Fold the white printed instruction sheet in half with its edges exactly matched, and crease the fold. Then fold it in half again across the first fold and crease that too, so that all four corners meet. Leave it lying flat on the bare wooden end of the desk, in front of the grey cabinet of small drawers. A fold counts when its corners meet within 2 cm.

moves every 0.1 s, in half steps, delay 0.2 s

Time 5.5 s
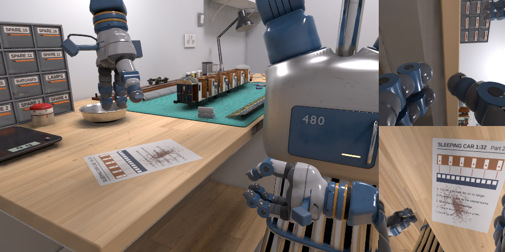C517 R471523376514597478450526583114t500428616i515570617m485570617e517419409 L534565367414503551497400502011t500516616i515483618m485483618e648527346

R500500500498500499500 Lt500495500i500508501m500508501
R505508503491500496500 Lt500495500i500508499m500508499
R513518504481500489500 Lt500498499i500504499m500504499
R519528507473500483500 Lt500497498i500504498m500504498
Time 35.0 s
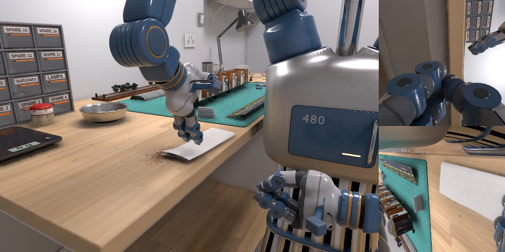C517 R508537398546561564464579451114t500428616i515570617m484570617e506441402 L538568364414504551497400502000t500507615i517495618m483497617e641512335

R500506500501502498500
R500504500504506497500
R498504499504510497500i500502499
R498502499504514495500i500503499m500502500
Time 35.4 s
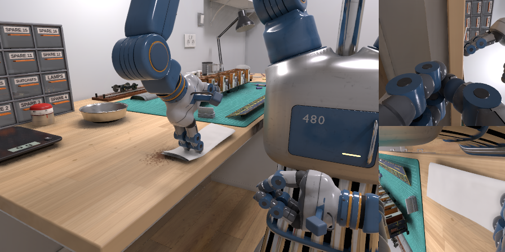C517 R508540397547561564464579451114t500428616i515569618m484569618e505443402 L538568364414504551497400502000t500507615i517495618m483497617e641512335

R496502498507516495500m500503499
R493502497508520493500i499504498m500504499
R491502496509524491500i499505498
R489502495509528491500m499505498
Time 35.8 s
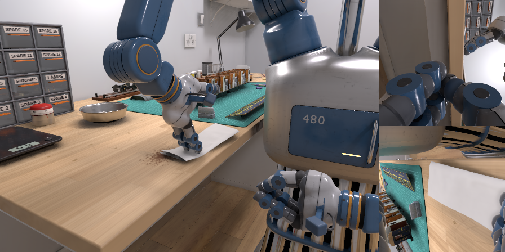C517 R507539396555558560461581457114t500428616i516568619m486568619e502447403 L538568364414504551497400502000t500507615i517495618m483497617e641512335

R487502494511530490500i498506498m499506497
R486502493511534487500i498506497m498507496 L496500503
R484502492511536487500i498507497m498507496 L492500503
R478502494510540485500i498508496m498508495 L488500507
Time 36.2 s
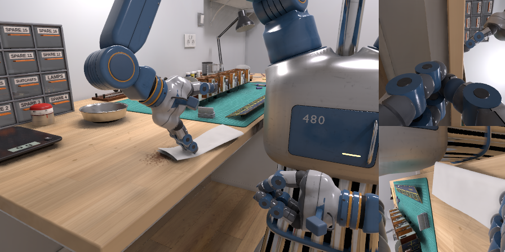C517 R505539395571550550460587471114t500428616i516568619m486567619e498453406 L538568364414504551497400502000t500507615i517495618m483497617e641512335

R477500493508544484500m498509494 L484500510
R474502494509546482500i498509495m498511493 L478500514
R471502495508548479500i499509494m499509493 L473500514
R468502498504552478500i499509494m499509492 L471502515
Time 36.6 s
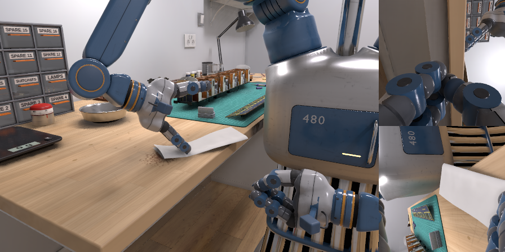C517 R501538393588538528464592488114t500428616i515568619m485568619e492462413 L535568366414504551497400502000t500507615i517495618m483497617e638514336

R466504501502556477500i499509493m499509491 L468502520
R462504504500558476500m500509492 L465502521
R462502506496560476500i500511492 L464500520
R460502510492564474500m500509496 L463500522
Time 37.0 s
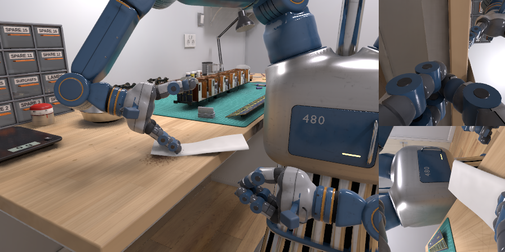C517 R494538392597521491479598502114t500428616i514568619m484570615e485470425 L528568370414504551497400502000t500507615i517495618m483497617e632516337

R461504512492562476500i500509494m500508498 L465502521500500500500
R475506510495540487500 L480500515
R488506506i500508496m500507499 L494500504
Ri500508497m501506498
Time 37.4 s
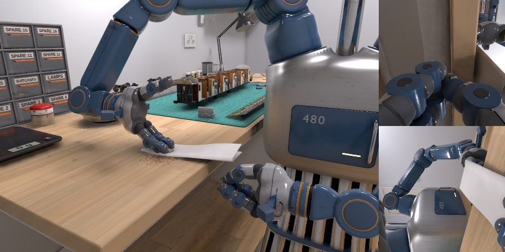C517 R486538394586502450498600501114t500428616i515571615m484570615e482474439 L521568375414503552497400502000t500507615i517495618m483497617e627518339

Rm501506498
hold
Ri501508497
Ri501508497m502506498
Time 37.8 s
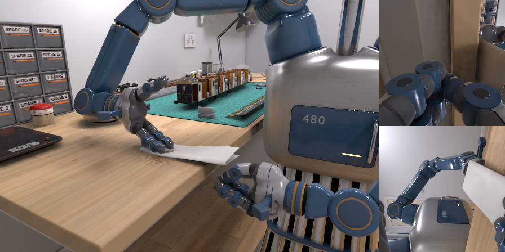C517 R486538394585501448499600501114t500428616i514571616m484571617e482474439 L521569375414503551497400502000t500507615i517495618m483497617e627518339

hold
hold
hold
Rm502507496
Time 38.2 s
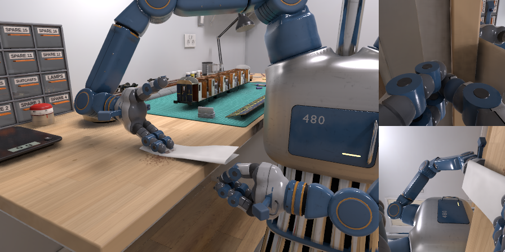C517 R486538394585501447499600501114t500428616i515570618m484570618e482474439 L521568375414503551497400502000t500507615i517495618m483497617e627518339

hold
Ri501509495
hold
Rm502508495
Ri501509494
Ri501510494
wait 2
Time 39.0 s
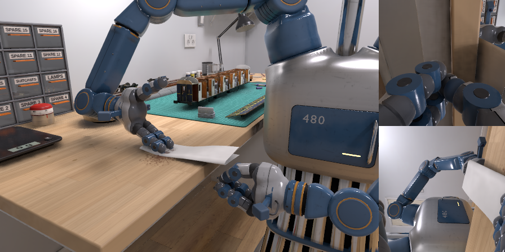C517 R486538394585501447499600501114t500428616i515570618m485570617e482474439 L521568375414503551497400502000t500507615i517495618m483497617e627518339

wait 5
Rm502507497
hold
L497478501
L497446501
L497430501
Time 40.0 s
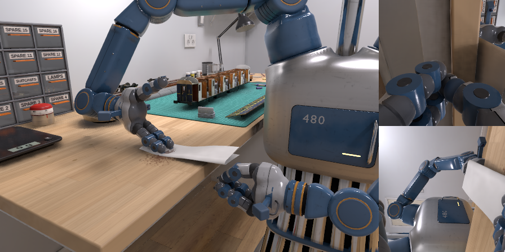C517 R486538394585501447499600501114t500428616i515570617m485570618e482474439 L520567375414503551497400502000t500507615i517495618m483497617e627517339

L496430503t500495498i499503498m502501499
L494440504
Rm502508495 L490448506t500495499i499503499
L485456508499500497500
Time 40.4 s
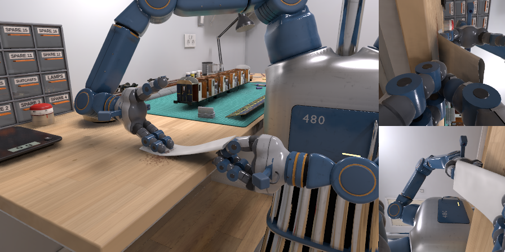C517 R486538394585501447499600501114t500428616i515570617m485570618e482474439 L520552375414504551497400502000t500506615i517496617m483498617e631510334

L482462509
L479466512499500497500
Ri500510495 L478466514499500497500
L476470513497500496500t500496498i498504498m502501500
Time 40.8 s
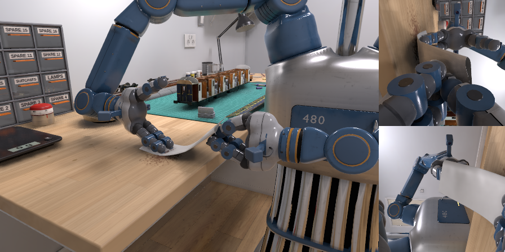C517 R486538394585501447499600501114t500428616i515570617m485571617e482474439 L516543378414506551495400503000t500505616i517495618m483498617e629505332

L473474516497500496500
L470482517496500494500m502502499
L469486518496500494500
L468488520495500491500
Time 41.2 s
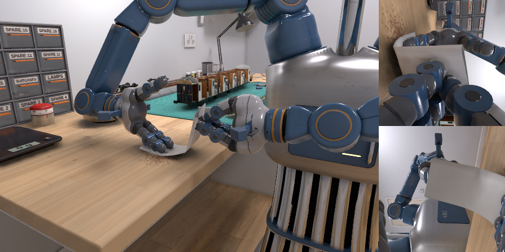C517 R486538394585501448499600501114t500428616i515570618m485571617e482474439 L510537381415510551492400505000t500504616i517495618m483496618e624502332

Ri500510493 L466492519494500488500
L470496517493500488500
Ri500511493m502507497 L473500516493500488500
L473504514491500487500
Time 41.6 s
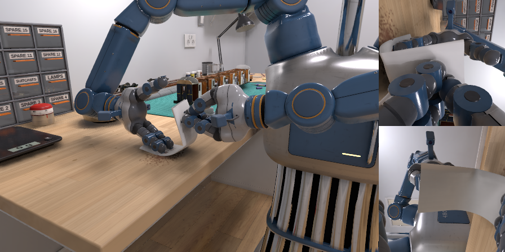C517 R486538394585501448499600501114t500428616i515570618m485571617e482474439 L503535385416519551484402509000t500504616i517495618m483496618e616498332

Ri500511492 L473506514490500484500
Ri500511492 L478508514489500481500
Ri500511491 L480512515488500479500
L479514512487498476500
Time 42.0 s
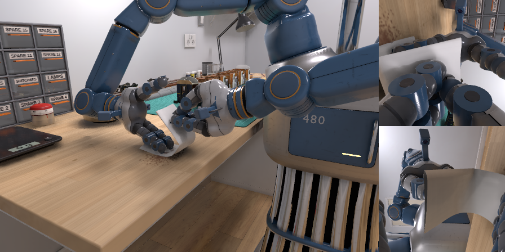C517 R486537394585501448499600501114t500428616i515570618m485570618e482474439 L497536389419532549472405517000t500504616i517495618m483496618e607490333

Ri500510490 L480514510485500475500
Rm502508495 L484514510485500475500
Ri500510493 L485514508484500477500
Ri500510495m501508495 L487518509485500475500
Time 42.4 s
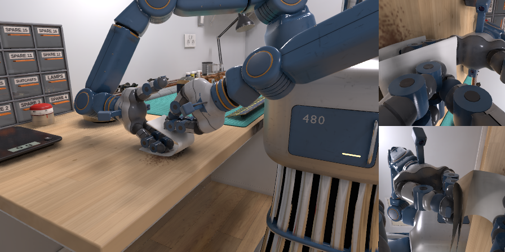C517 R486537394585501447499600501114t500428616i515570615m485570618e482474439 L493540391427552544456414526000t500504616i517495618m483496618e594475338

Ri500510496m501508494 L488518507487500476500
Ri500509497m501508494 L491508505490500484500
Ri500509497m501508493 L496502500
Ri500508497
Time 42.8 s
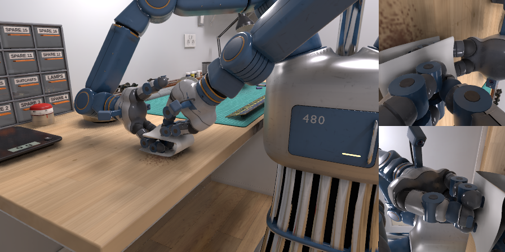C517 R486537394585501447499600501114t500428616i515571615m485570618e482474439 L491543393436566539443425534000t500504616i517495618m483496618e581456351

Ri500508497
Ri500508497m501507494
hold
Rm501507496
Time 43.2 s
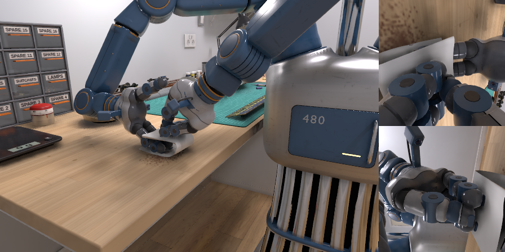C517 R486538394585501447499600501114t500428616i515571617m485571615e482474439 L491543392436567538443426534000t500504616i517495618m483496618e580456352

hold
Rm501507497
Rm501507498
hold
Rm500506498
Rm500506498
hold
Rm500506498
Ri501508496
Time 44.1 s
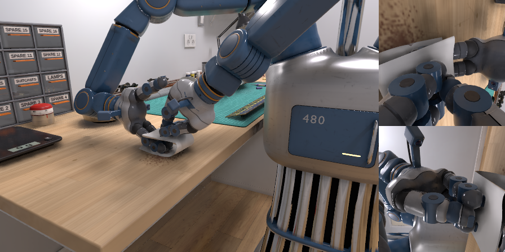C517 R486538394585501447499600501114t500428616i515570617m485571617e482474439 L491543392436567538443426534000t500504616i517495618m483496618e580456352

hold
hold
hold
Ri501509495
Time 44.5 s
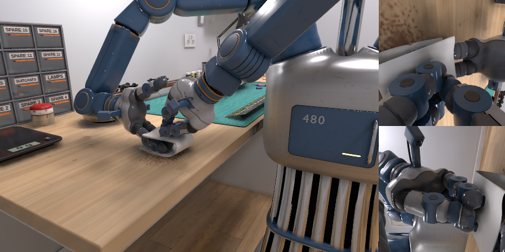C517 R486538394585501447499600501114t500428616i515570618m485570618e482474439 L491543392436567538443426534000t500504616i517495618m483496618e580456352

Rm500507496
hold
Ri501509494
hold
Ri501510494
Ri501510493m499507496
Ri501510493
Ri501510492
hold
Ri501510491
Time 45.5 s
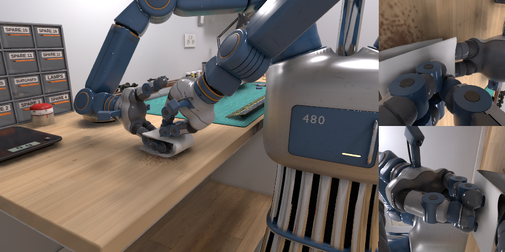C517 R486538394585501447499600501114t500428616i515569618m485570617e482474439 L491543392436567538443426534000t500504616i517495618m483496618e580456352

Rm499508496
hold
Ri501508496
L496502503500502500500
Ri501507498 L491502509499506497500
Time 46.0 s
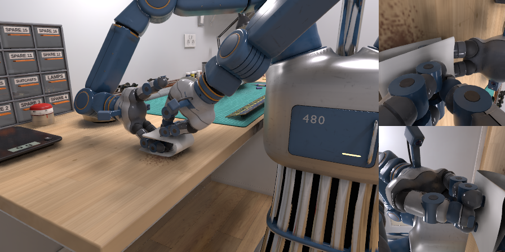C517 R486537394585502447499600501114t500428616i515570615m485571617e482474439 L491543392436567538443426534000t500504616i517495618m483496618e580456352

Ri501507498 L488500512499510497500
Ri501508498 L485500513497512496500
R500504500i501508497 L489500508497510496500
R500500500 L494500504
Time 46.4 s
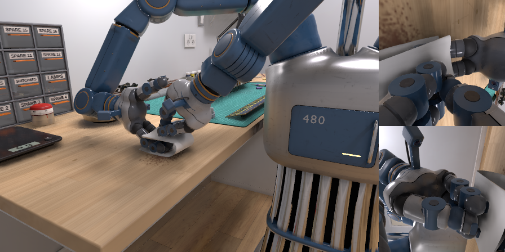C517 R486538394585501447499600501114t500428616i515571616m485570618e482474439 L489543394439568541444427538000t500504616i517495618m483496618e574451361

R500496500500500500500 L499500502500500500500
R499492502 L500500500
R496492503i501506497m499505497
R494496504i501503498
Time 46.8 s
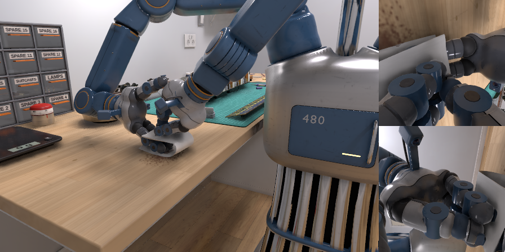C517 R486537394585501447499600501114t500428616i515574616m485573616e481473439 L488543395441569543444428540000t500504616i517495618m483496618e572450363

R487498509i501501499m499501499
R472500517i501500500m499497501
R456498528i500499501m500496502
R441496536501498503500i499496502m501495502e499540526
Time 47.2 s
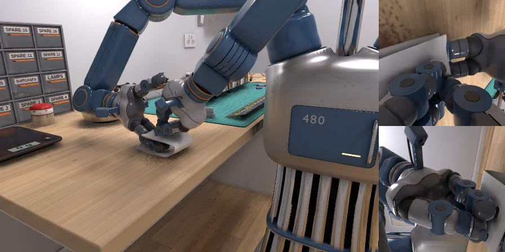C517 R483536396585501447499600501114t500428616i516576614m484576614e481474441 L488543395441569543444428540000t500504616i517495618m483496618e572450363

R439492535502496505500i499495503m501496502e500544529
R450486529504498506500e498532537
R467486522505500504500e501516536
R485492513e502506519
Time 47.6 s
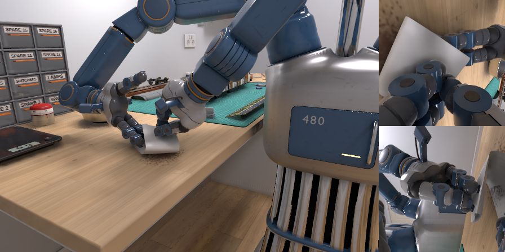C517 R471535403586505449496600502114t500428616i515573616m485571616e481482447 L488543395441569542444428540000t500504616i517495618m483496618e573450363

R497498501
Ri500499500
hold
hold
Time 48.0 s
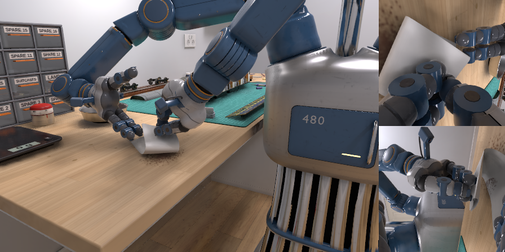C517 R468533405586507449495600504114t500428616i515571617m485570617e481484449 L488543395441569543444428540000t500504616i517495618m483496618e572450363

hold
hold
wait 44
R500494500504500506500
R500488500506500512500
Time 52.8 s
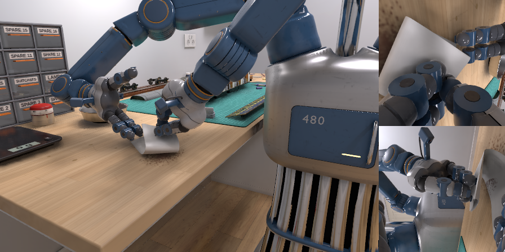C517 R468533405586507449495600504114t500428616i515570617m485570617e481484449 L488543395441569543444428540000t500504616i517495618m483496618e572450363

R499488502506500514500 L498500504
R496490505508500515500 L496500505500498500500
R488492506510500516500 L491500509498494499500
R484494506511500519500 L489500513498492499500
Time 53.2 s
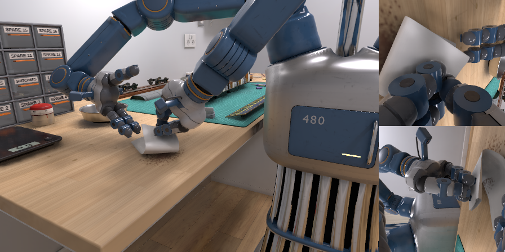C517 R467531405584518449485598509114t500428616i515570617m485570617e480475450 L487544396441569542444428540000t500504616i517495618m483496618e572450364

R479496508514500522500 L485500517499490497500
R475496510512500521500 L480500519499488497500
R485498508506500514500 L477502525497486496500
L477502525497484496500
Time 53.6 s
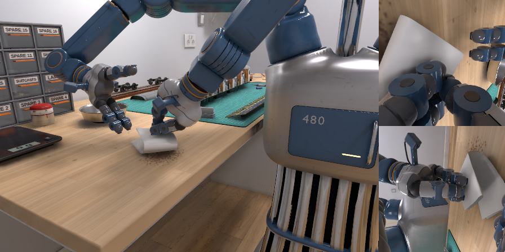C517 R463530407580535452470594518114t500428616i515570617m485570617e481467450 L484544399439570537440429536000t500504616i517495618m483496618e570451366

L485500517
hold
R500498500 L500498500500500500500
hold
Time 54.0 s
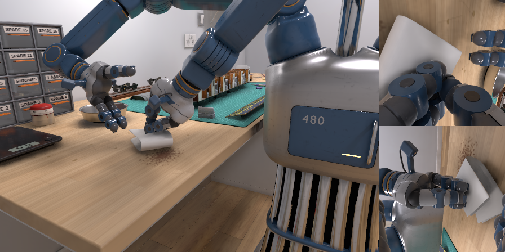C517 R462530407579537452468593519114t500428616i515570617m485570617e481466450 L480544403438572532436430533000t500504616i517495618m483496618e569453368

hold
hold
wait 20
R507500512498522495500
R515500525495544491500
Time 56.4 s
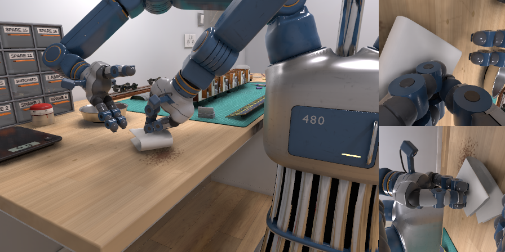C517 R462530407579537452468593519114t500428616i515570617m485570617e481466450 L481544403438572532436430533000t500504616i517495618m483496618e568452369

R518500531493546492500 L501500503
R517500524492542494500
R515504514494538495500
R515504510494532495500
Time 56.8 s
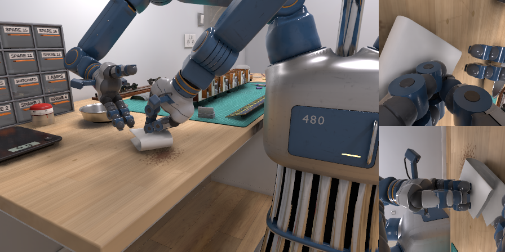C517 R465530412564531430479595523114t500428616i515570617m485570617e482457463 L481544403438572532436430533000t500504616i517495618m483496618e568453369

R515506505494526495500
R513508500495520497500
R511514490496514498500
R512520484496510498500
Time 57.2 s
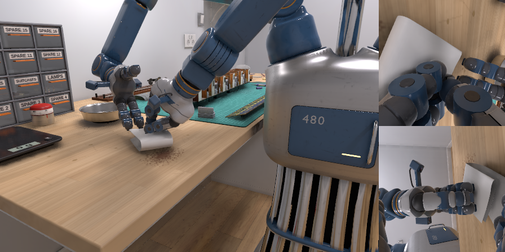C517 R469532413547525416488597522114t500428616i515570617m485570617e484454470 L481544403438572532436430533000t500504616i517495618m483496618e568453369

R508520488
R503518495
R501516498
R502512501
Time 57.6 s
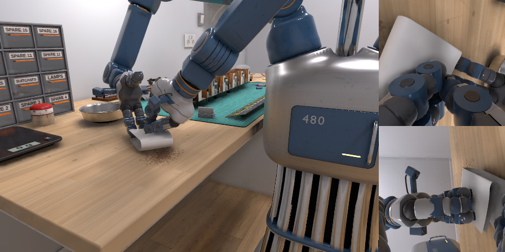C517 R470536411542523412490597520114t500428616i515570617m485570617e484457470 L481544403438572532436430533000t500504616i517495618m483496618e568453369

R502506501 L498498504
L497500507
Rm500502499 L497502512499502497500
Ri499503499m500503499 L497500516499504497500
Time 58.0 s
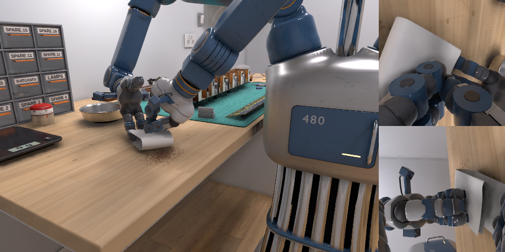C517 R471538411542523412490597521114t500428616i516568618m485569618e483458470 L480544403438572532436430533000t500504616i517495618m483496618e568453369

Ri499504498 L495498520498506499500
R500502500m500504499 L494502517
Ri499505498 L497500510500502500500
Rm500505498
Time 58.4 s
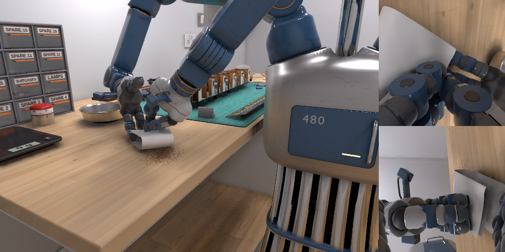C517 R471538411542523412490597521114t500428616i515568618m485568618e483458470 L479544407440573533436431535000t500504616i517495618m483496618e565450376

Ri500505497 L500500500
Ri500506497m500506497
hold
Rm500507496
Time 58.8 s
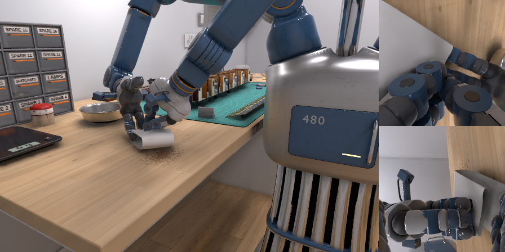C517 R471538411542523412490597520114t500428616i515569618m485568619e483458470 L479544407440573533436431535000t500504616i517495618m483496618e565451376

Ri500506497
Ri500507497m500507496
Rm500507496
Ri500507496m500507496
hold
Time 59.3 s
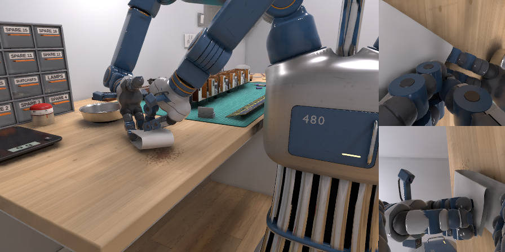C517 R471537410542523412490597520114t500428616i515569618m485570618e483458470 L479544408440573533437431535000t500504616i517495618m483496618e565451376

Ri500508495m500507497
hold
Ri500509494
Ri500509493
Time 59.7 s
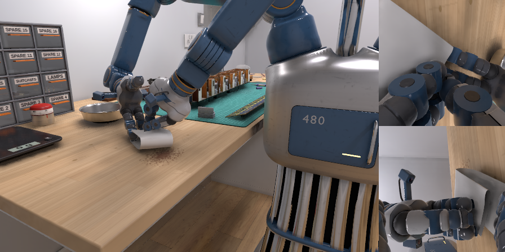C517 R471537410542522412490597520114t500428616i515569619m485570617e483458470 L479544408440573533437431535000t500504616i517495618m483496618e565451376

hold
Ri500508493
Rm500508495
hold
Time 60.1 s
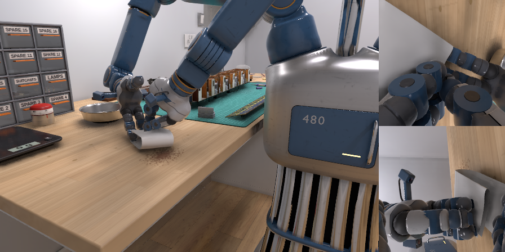C517 R471537410542523412490597520114t500428616i515571616m485569618e483458470 L479544408440573533437431535000t500504616i517495618m483496618e565451376

hold
Rm500508495
Ri500506498m500508496
hold
Ri499506499
hold
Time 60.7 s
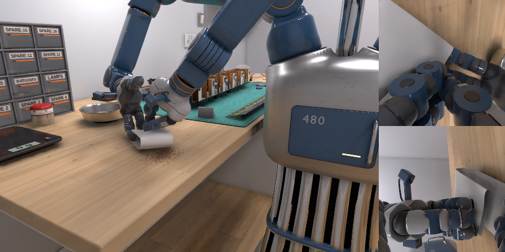C517 R471537410542522412490597520114t500428616i515571615m485570617e483458470 L479544408440573533437431535000t500504616i517495618m483496618e565451376

Rm501508496
Ri500506498
hold
hold
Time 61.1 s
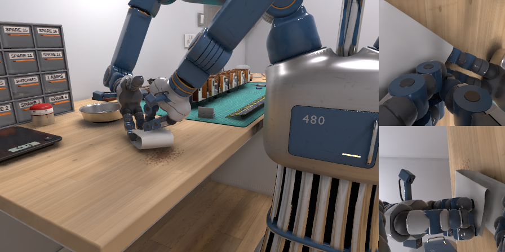C517 R471537410542523412490597520114t500428616i515571617m485571617e483458470 L479544408440573533437431535000t500504616i517495618m483496618e565451376

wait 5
Ri499507495
Rm501507497
Ri499507495
Ri500508494
Ri500508494
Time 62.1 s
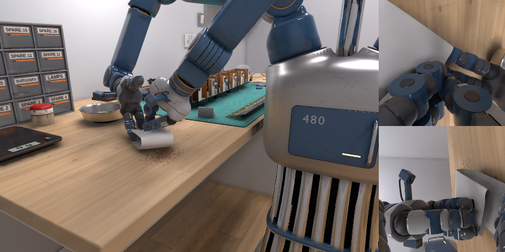C517 R471537410542522412490597520114t500428616i515570618m485571618e483458470 L479544408440573533437431535000t500504616i517495618m483496618e565451376

Ri499508493
hold
Ri499507492m501508495
hold
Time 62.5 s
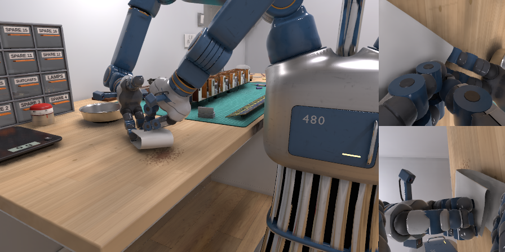C517 R471537411542523412490597520114t500428616i515570617m485569618e483458470 L479544408440573533437431535000t500504616i517495618m483496618e565451376

Rm501510494
Ri499505498
hold
Ri500504501m500511493
Ri500503501m500511492
Rm500511492
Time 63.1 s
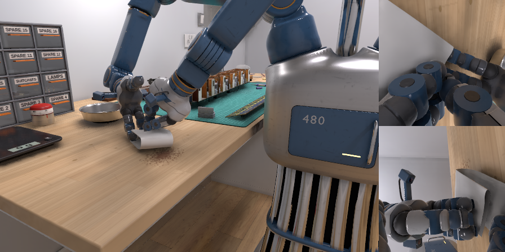C517 R471537410542522412490597520114t500428616i515572614m485569619e483458470 L479544408440573533437431535000t500504616i517495618m483496618e565451376

Ri500503500m500510491
hold
Rm500510490
hold
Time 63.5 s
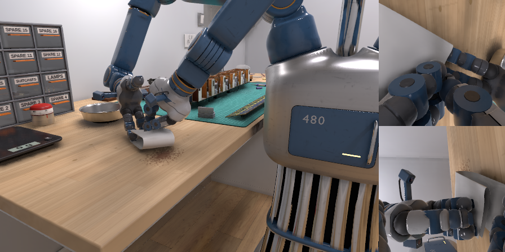C517 R470537411542523412490597520114t500428616i515570617m485570618e483458470 L479544408440573533437431536000t500504616i517495618m483496618e565451376

Rm500509495
Rm500508497
Rm500507498
Ri500505497m500506499
Rm500505499
